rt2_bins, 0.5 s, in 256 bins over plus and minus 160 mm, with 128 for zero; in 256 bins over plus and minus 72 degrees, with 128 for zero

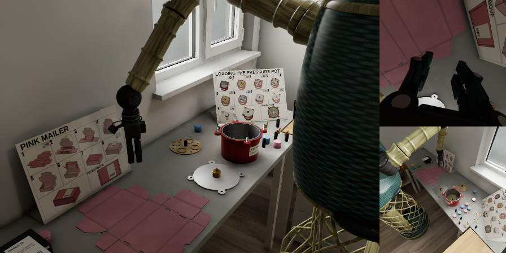R 744 -176 166, -1 -1 -100, 50 -87 0, 48. Base. Camera 224 800 810, 27 -86 -44, -96 -30 0

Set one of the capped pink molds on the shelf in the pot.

0 165 213 119 128 128 147 145 128 128 128
